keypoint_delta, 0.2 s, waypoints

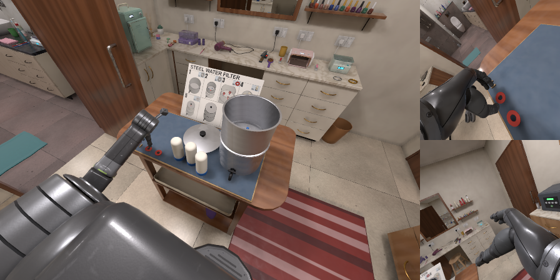R 494 100 -27, -15 29 94, 92 -32 24, 96, tips 15 -12 123, 21 106 124, 4 106 125, -13 107 122, -28 104 102. L -296 582 490, 0 100 0, 82 0 -57, 43, tips 15 -18 124, 24 -76 125, 7 -76 126, -10 -40 66, -21 -39 60. Base. Head 30 48. Camera 1472, 1 75 66, 100 -2 0

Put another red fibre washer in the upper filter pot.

R500500501500500499500499499t500500500i500500500r500500500 L501508502495499502503499497t500499500i500501500m500501500r500500500l500500500 B500500500 E498500
